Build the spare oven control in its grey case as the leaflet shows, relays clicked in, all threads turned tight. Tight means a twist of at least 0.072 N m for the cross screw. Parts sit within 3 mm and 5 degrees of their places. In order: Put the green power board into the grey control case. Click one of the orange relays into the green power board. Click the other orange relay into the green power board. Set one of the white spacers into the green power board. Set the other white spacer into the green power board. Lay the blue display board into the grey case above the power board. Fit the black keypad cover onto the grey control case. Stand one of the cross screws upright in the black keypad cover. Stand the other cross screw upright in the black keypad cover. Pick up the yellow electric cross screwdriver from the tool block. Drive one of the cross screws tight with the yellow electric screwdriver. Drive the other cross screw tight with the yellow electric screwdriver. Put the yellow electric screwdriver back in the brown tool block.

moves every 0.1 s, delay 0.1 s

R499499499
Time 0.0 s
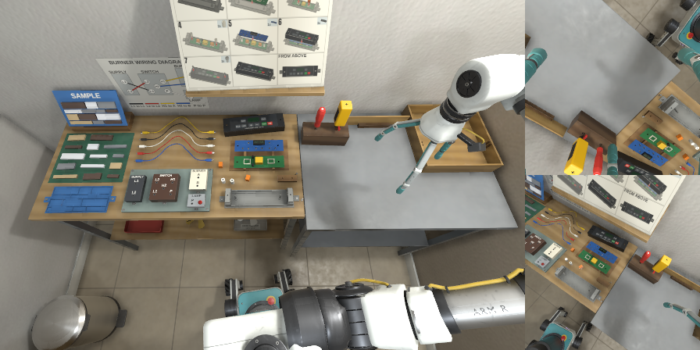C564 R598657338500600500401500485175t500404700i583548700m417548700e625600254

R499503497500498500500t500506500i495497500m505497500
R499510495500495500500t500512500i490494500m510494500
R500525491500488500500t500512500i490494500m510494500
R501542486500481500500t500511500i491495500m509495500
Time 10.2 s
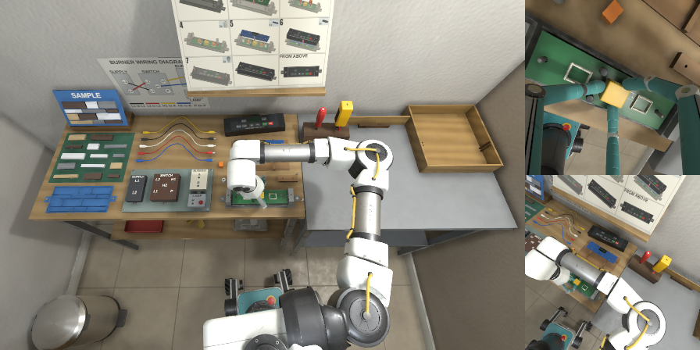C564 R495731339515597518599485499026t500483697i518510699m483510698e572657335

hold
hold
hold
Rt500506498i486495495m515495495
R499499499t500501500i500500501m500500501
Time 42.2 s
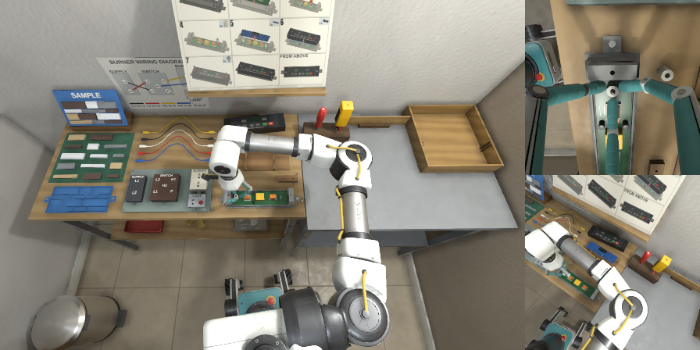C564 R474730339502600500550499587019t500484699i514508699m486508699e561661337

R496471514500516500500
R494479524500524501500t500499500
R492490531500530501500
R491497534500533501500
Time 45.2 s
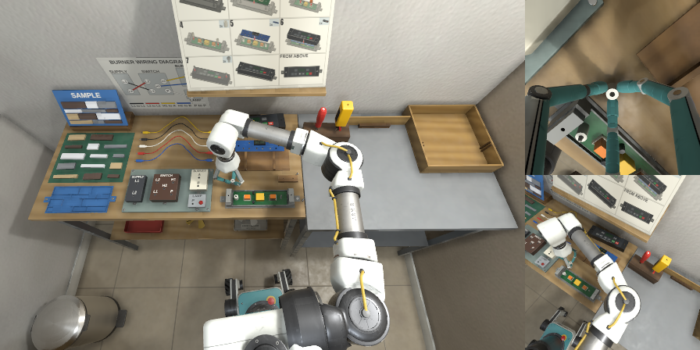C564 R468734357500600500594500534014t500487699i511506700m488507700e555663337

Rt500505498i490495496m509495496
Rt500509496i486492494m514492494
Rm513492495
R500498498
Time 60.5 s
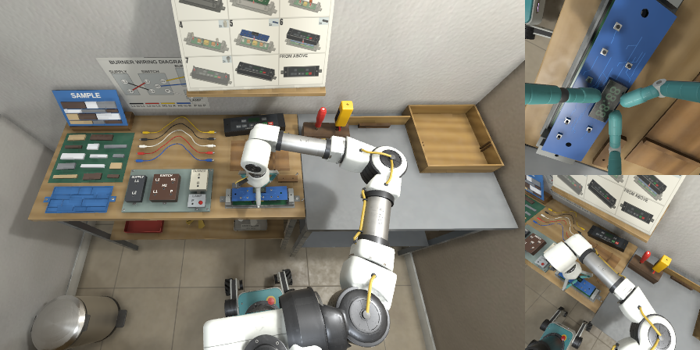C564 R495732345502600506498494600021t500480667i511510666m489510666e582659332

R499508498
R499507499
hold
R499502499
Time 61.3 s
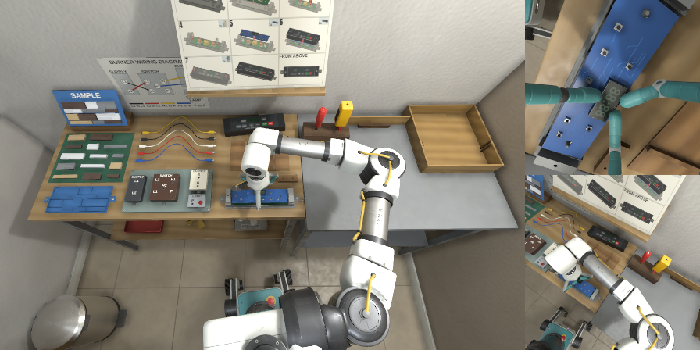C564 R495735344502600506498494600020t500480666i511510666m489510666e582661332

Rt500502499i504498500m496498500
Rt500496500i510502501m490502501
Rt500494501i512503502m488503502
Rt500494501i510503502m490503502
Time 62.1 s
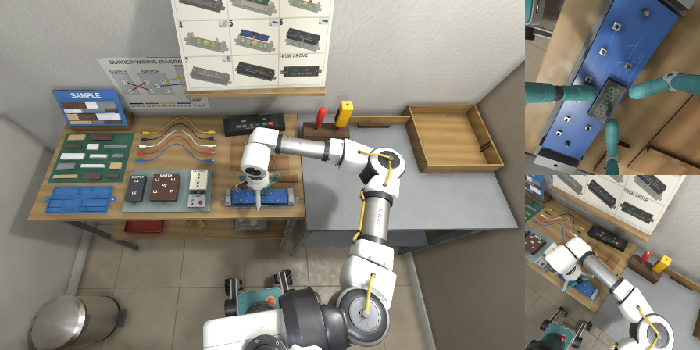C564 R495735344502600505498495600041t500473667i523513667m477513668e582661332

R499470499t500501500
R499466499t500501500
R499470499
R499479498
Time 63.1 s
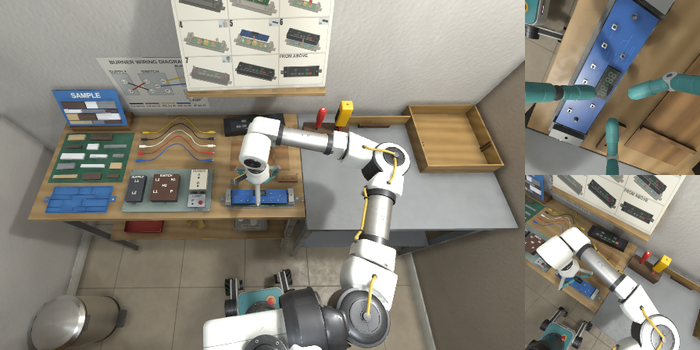C564 R495723344502600506498495600040t500473668i523513667m477513668e581655332

Rt500457529i536521529m464521529
Rt500444524i544526525m456526525
Rt500456511i536521512m465521512
Ri523513502m477514502
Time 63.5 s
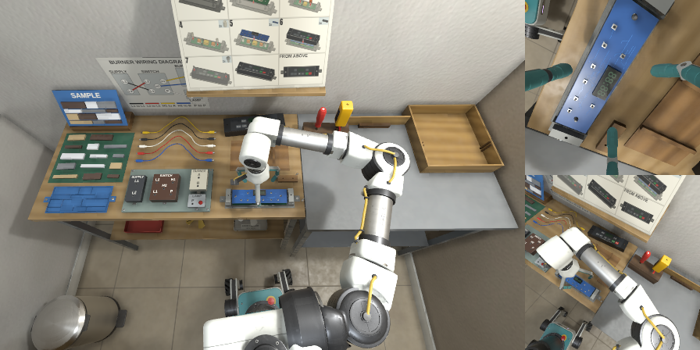C564 R495723344502600506498495600128t500427698i560535698m440535698e581655332

Rt500492499
Rm495503499
Ri501501500
Rt500502500i498499500m502498500
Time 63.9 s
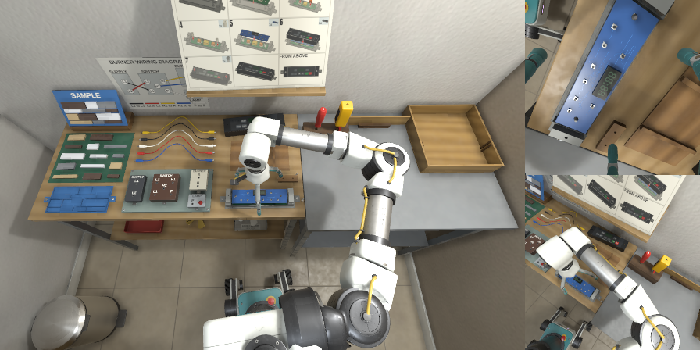C564 R495723344502600506498495600175t500403699i583548699m417548699e581655332

Rt500515504i499499499m513492504
Ri499499499
Rt500514503i497498500m513493504
Rt500509502i495498501m513493503
Rt500508501i495497501m510494502
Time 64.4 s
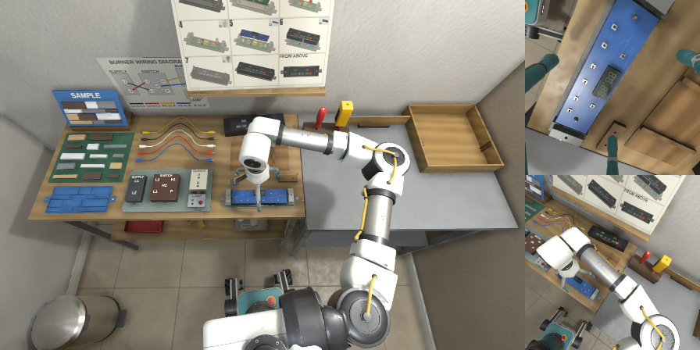C564 R495723344502600506498495600157t500419703i581546699m430540703e581655332

Rt500506500i495497501m507495501
Rt500504500i496498500m505497500
Rt500505500i496498500m504498500
Rt500505500i496498500m504498500
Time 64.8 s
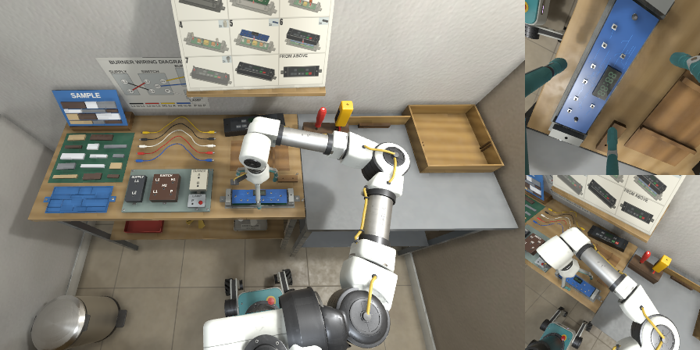C564 R495723344502600506498495600137t500429704i574543700m442534705e581655332

Rt500505499i496498500m504498499
Rt500504499i496498500m504498499
Rt500505499i496497500m504498499
Rt500506499i496497499m504497499
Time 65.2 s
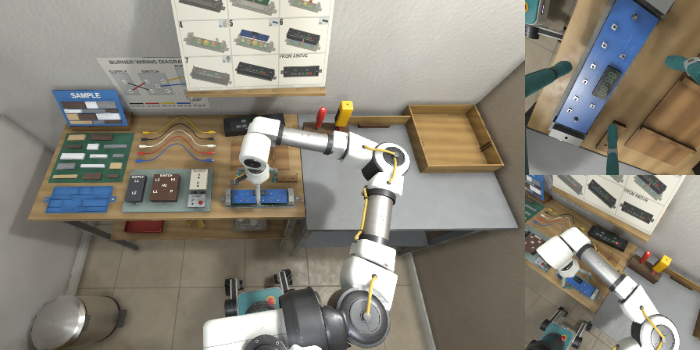C564 R495723344502600506498495600123t500436703i568540700m448530704e581655332

R499498500500501500500t500506499i496498499m504497499
R499497504501503501500t500506499i498499500m504497499
R498496509502505503500t500506499m504498499
R497494518503510507500t500506499m504498499
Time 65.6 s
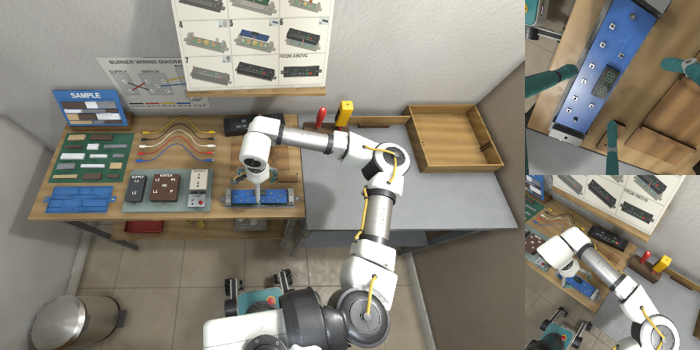C564 R495722345502600506500494600110t500444702i564537699m453527703e581655332

R496493526503514512500t500506499m504498499
R496494532503517516500t500505499m504498499
R496497534503518518500t500504499m504498499
R495499535503518519500t500502499m504498498
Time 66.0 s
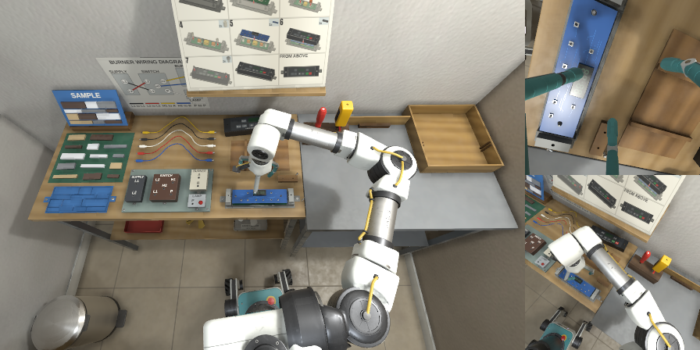C564 R493721354490599509517492598101t500452700i564537700m458524702e586656330

R495500535503518520500m504498498
R495500536502518521500
R495500536501518521500m502499499
R495500535500517521500e520517486
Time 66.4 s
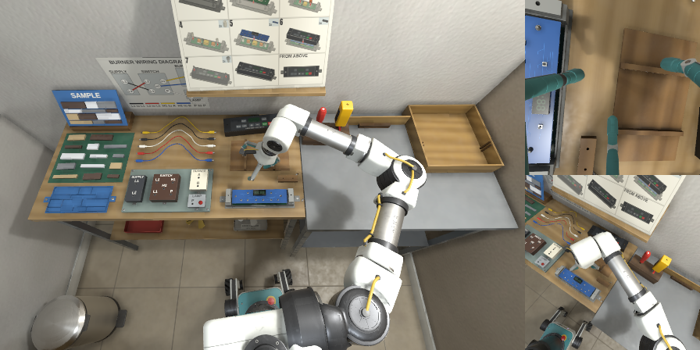C564 R490721366470594516538497592096t500453700i564537700m463522700e594661326

R495500536500517521500
R495501535499517522500
R495502537498517522500
R495503543494519521500
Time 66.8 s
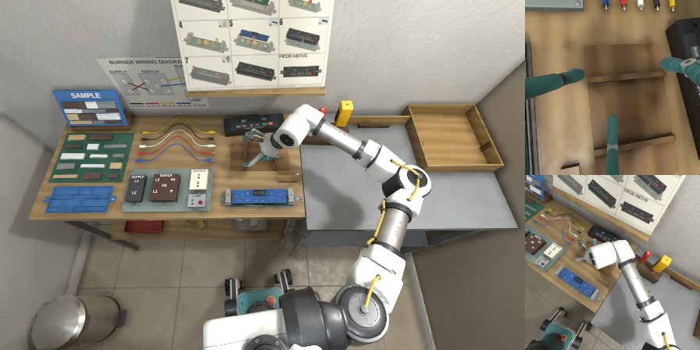C564 R487721379452585522555509583096t500453700i564537700m464521699e599667322

R496505552490521518500
R496507560486524515500
R497507566483526512500
R498506565482526510500
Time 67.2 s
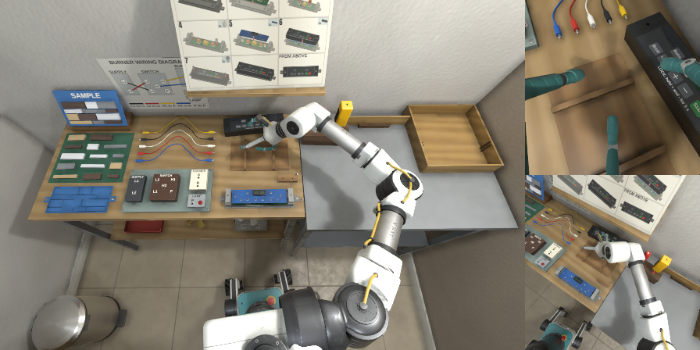C564 R485723400441577526571534561096t500453700i564537700m464521699e594675323

R499503560483524508500
R499500546487519506500
R499499531491513504500
R499499516495507502500
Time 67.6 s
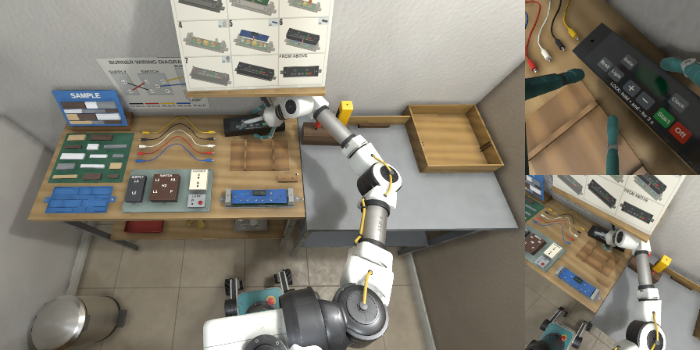C564 R485724416441577525579548538096t500453700i564537700m464521699e585676328

hold
hold
R500498499501501500500
hold
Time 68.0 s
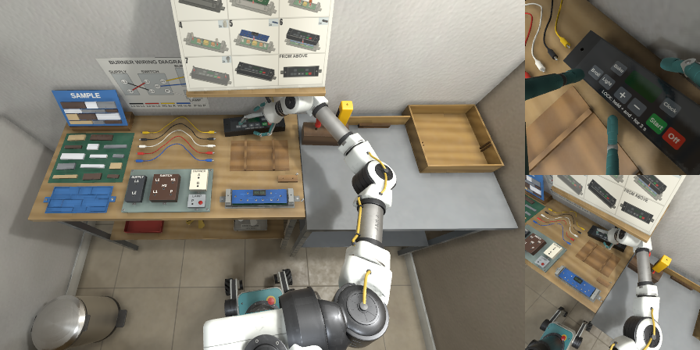C564 R485724419441577525580551533096t500453700i564537700m464521699e581675329

R499499499
R499499499500500500500
hold
hold
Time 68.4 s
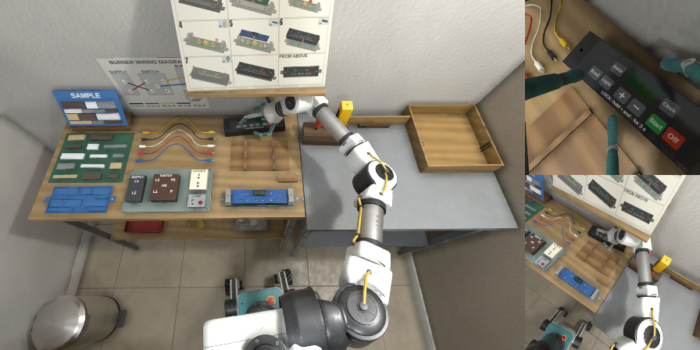C564 R485724419441576526580550533096t500453700i564537700m464521699e582675329

R499500499497499500500
R498502500493498500500
R496505502488496500500
R495507502485495499500
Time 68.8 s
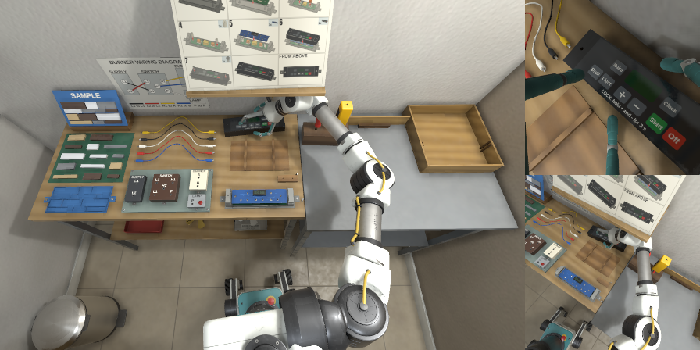C564 R485725419441577522579552531096t500453700i564537700m464521699e580675330

R496509502486495500500
R497510500489496500500
R499508499
hold
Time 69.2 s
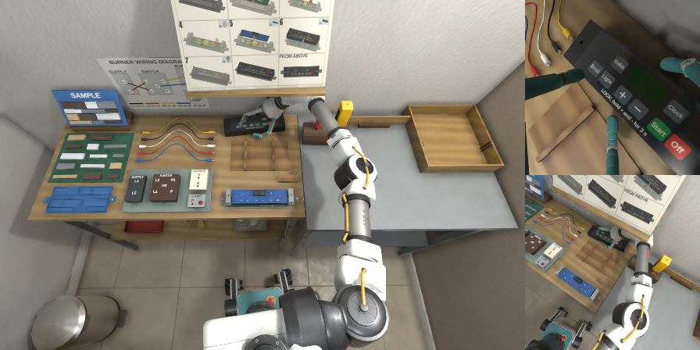C564 R484728419440580506578557527096t500453700i564537700m464521699e568674333

hold
hold
hold
Ri487493501
hold
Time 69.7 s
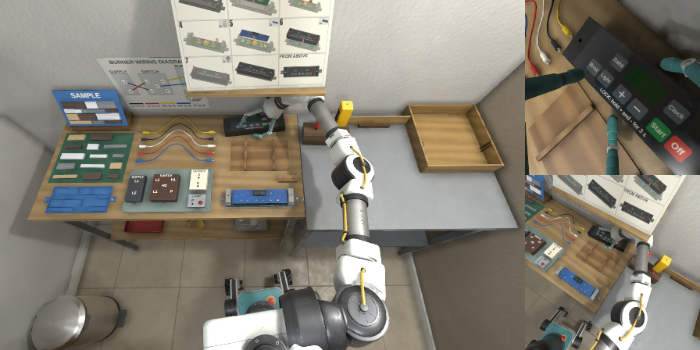C564 R484729419440580505578557527095t500453700i563537700m464521699e566675334

Ri487493501
Ri488492500
Ri488492500
Ri488492499
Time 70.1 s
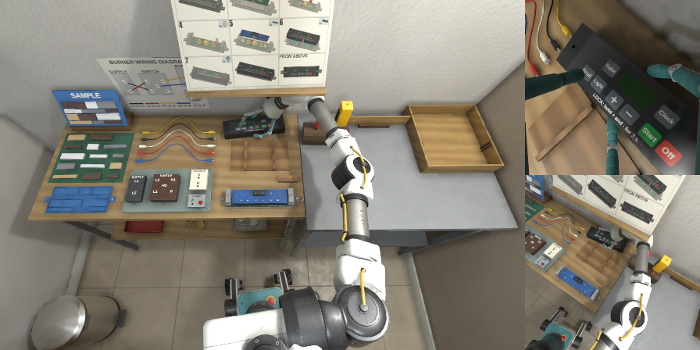C564 R484729419440580505578557527083t500453700i547527701m463521699e566675334

Ri488493499m502501501
Ri487494499m504502501
Ri486495499m508502501
Ri487497499m513502500
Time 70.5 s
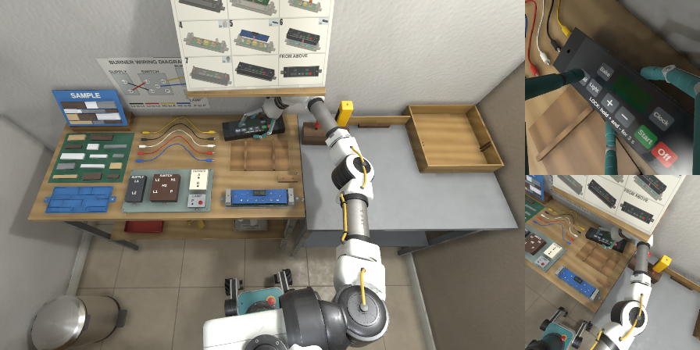C564 R484729419440580505578557527081t500453700i542522700m459521700e566674334

Ri487499498m516502498
Ri486500498m516502498
hold
hold
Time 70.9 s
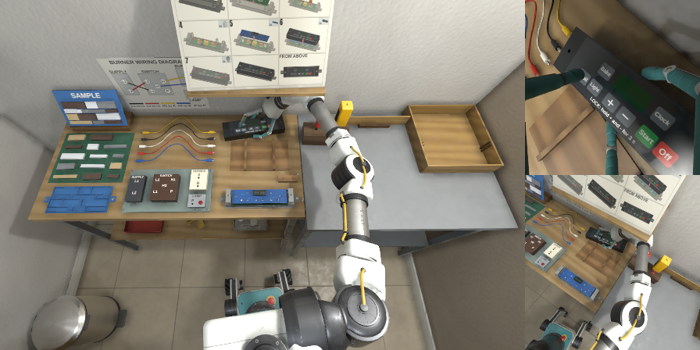C564 R484729419440580505578557527081t500453700i542524700m460522700e565674334

Ri488494499m507497499
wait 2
Ri489497499m508500500
Ri490498499
Ri490497499m508499499
hold
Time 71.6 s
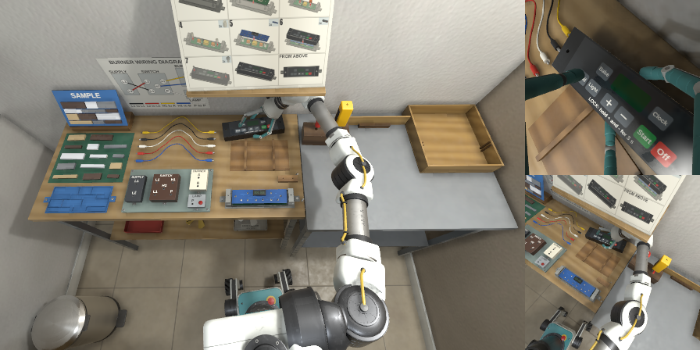C564 R484729419440580505578557527080t500453700i541521700m459519700e566674334

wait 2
R499493495501500500500
R499488491503501502500
R500483484507502505500
R502480478512504508500
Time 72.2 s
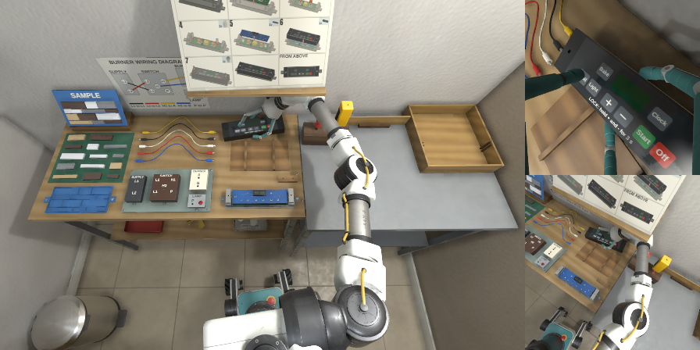C564 R484727418439579507577557528080t500453700i541521700m459520700e568675333

R502480474515505508500
R501480472516505505500
R498481471516505499500
R497483470514506493500e532483488
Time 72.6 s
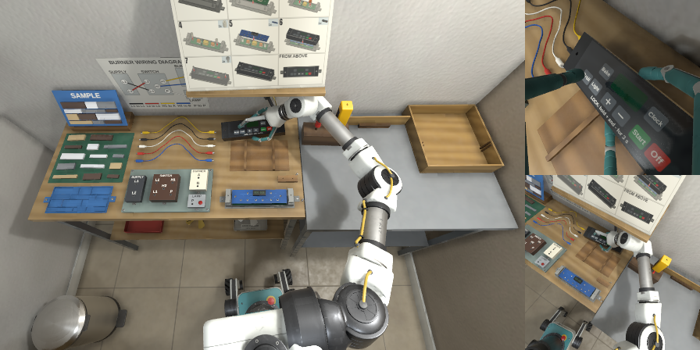C564 R484721412435572523575557533080t500453700i541521700m458520700e586678327

R499487460506504493500e529480489
R503491448498502495500
R508494438491501498500
R509495433488500500500
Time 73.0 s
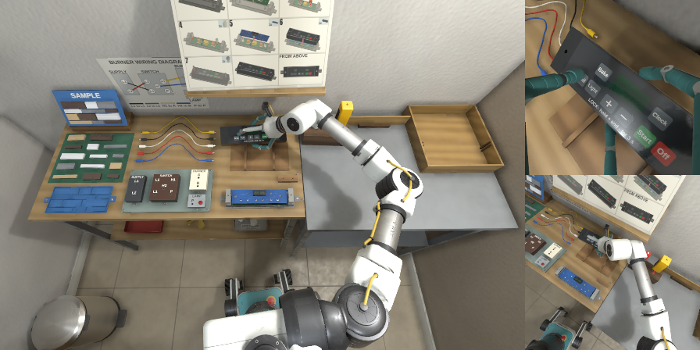C564 R485717399441574531580550533080t500453700i541521700m458520700e597672322

R510495431486500500500
R509495431486500500500
R509495434487500500500
R507495440488500500500
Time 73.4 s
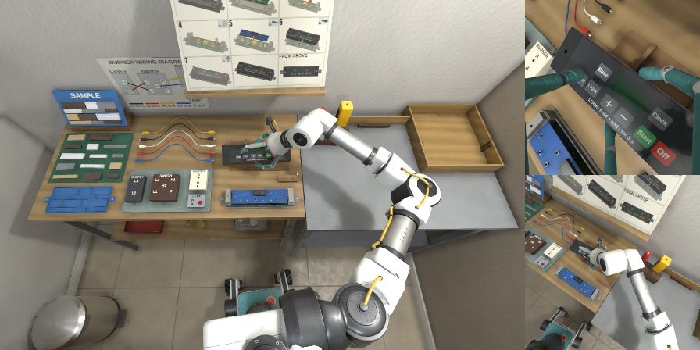C564 R488716376441578521580554524080t500453700i541521700m458520700e606671316

R506497453490499500500
R503497467493499500500
R501498481
hold
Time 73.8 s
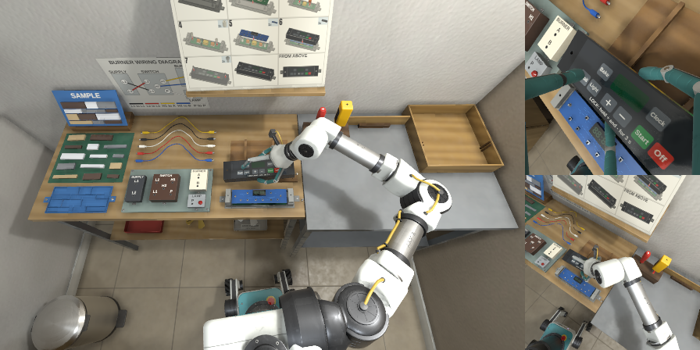C564 R490715360441580512580557519080t500453700i541521700m458520700e612670312

hold
hold
hold
R499499492499501499500
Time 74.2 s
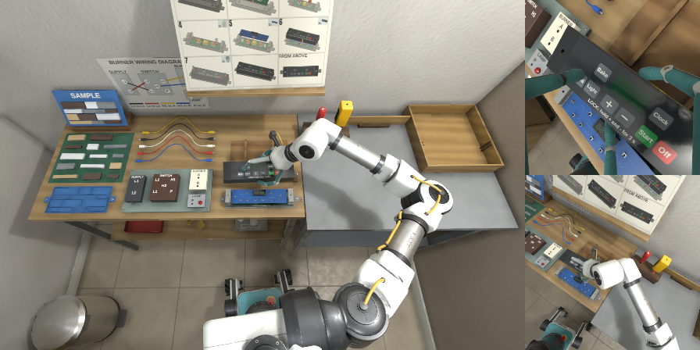C564 R490715359441580512580557519080t500453700i541521700m458520700e612670311

R499499485498501498500
R499500474497502498500
R499500466496503497500e508494494
R499500460495503497500e509493493
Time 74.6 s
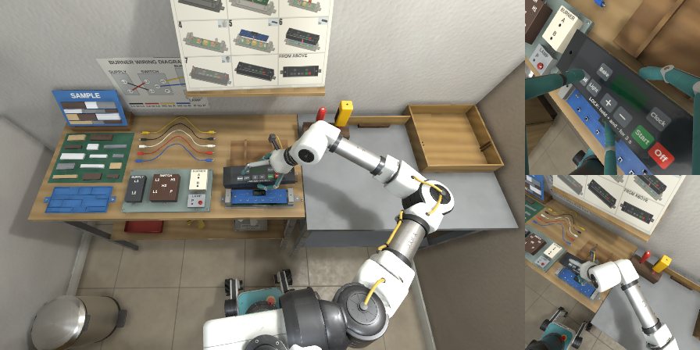C564 R491716354442581511581556516080t500453700i541521700m458520700e612670311

R499500459495503497500
R499503464495503497500
R499506472
R499509483
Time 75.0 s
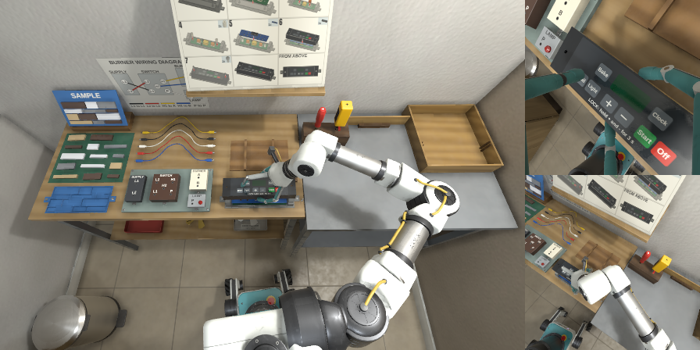C564 R491717342445583509584554510080t500453700i541521700m458520700e614668310

R499510491
R499507496499500499500
hold
R499500499
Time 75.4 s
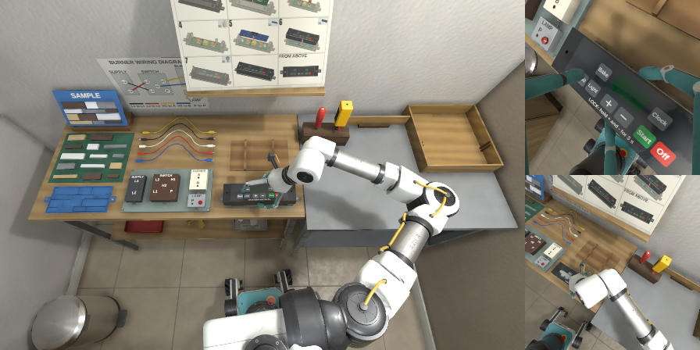C564 R491720339446584508584553508080t500453700i541521700m458520700e615669309

hold
hold
R499500499501500502500
R500502500501500504500
R500503499
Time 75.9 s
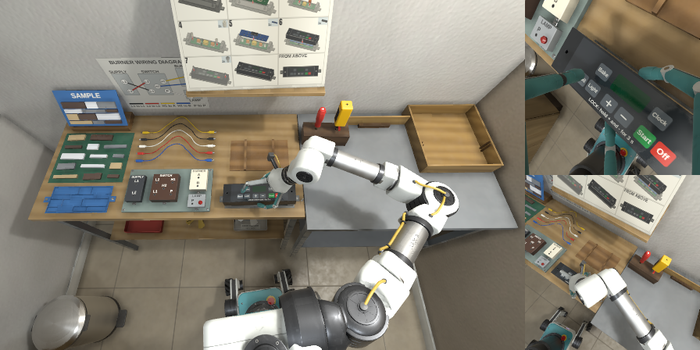C564 R491720339446584507584553508080t500453700i541521700m458520700e615669309

R500503499
R499502499500500501500
R499501499
R499501499
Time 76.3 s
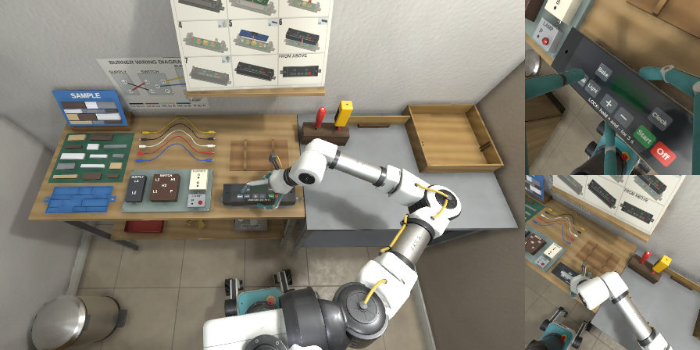C564 R491722339443582508582556509080t500453700i541521700m458520700e616670307

R499501498500501500500
R499502499
R499502498500500500500
R499502499
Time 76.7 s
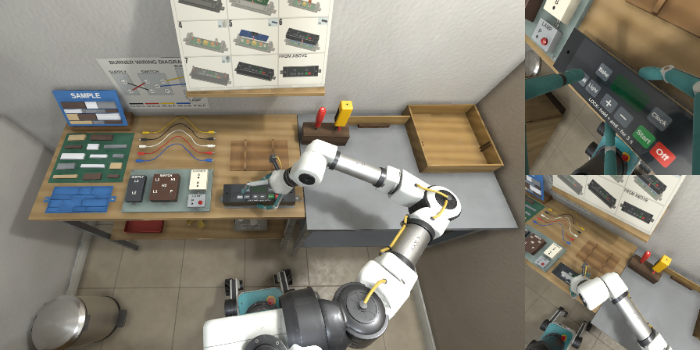C564 R491722339443582508582557508080t500453700i541521700m458520700e616670307

hold
hold
hold
hold
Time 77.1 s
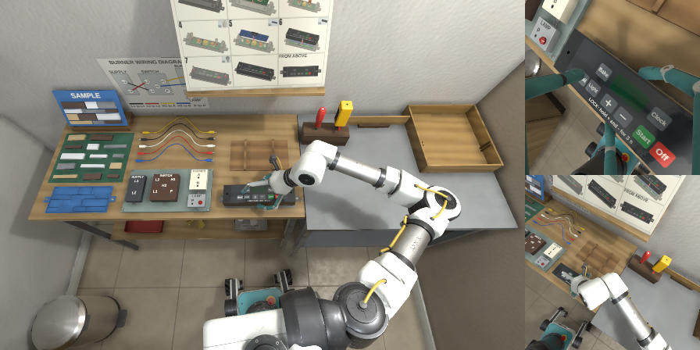C564 R491723339443582508582557508080t500453700i541520700m458520700e616671307

R500503498
R500507498500500501500
R500511499500500502500
R500511499
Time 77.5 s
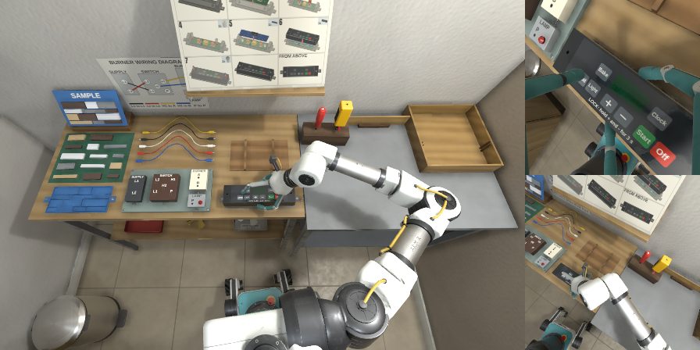C564 R491724339443582508582557508080t500453700i541520700m458520700e617671307

R500508499500500502500
hold
hold
hold
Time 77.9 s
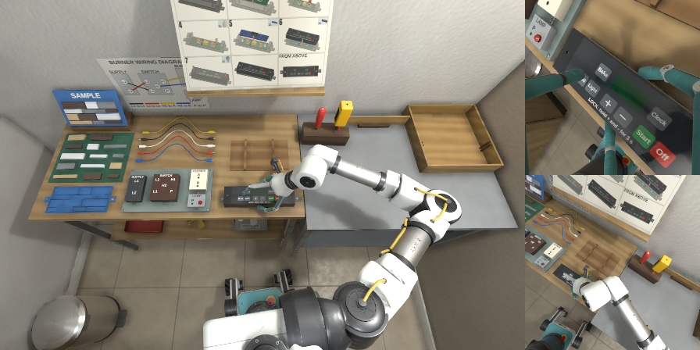C564 R491727339441580508580559508079t500453700i541520700m458520700e618673305

Ri493499500m506499500
Ri498500500m502500500
Ri501500500m500501500
Rt500498500i501501500m499501500
Rt500497500i501502500m498502500
Rt500497500i502502500m498502500
Rt500494500i505504500m495504500
Rt500490500i509507500m492507500
Rt500491500i508508500m493507500
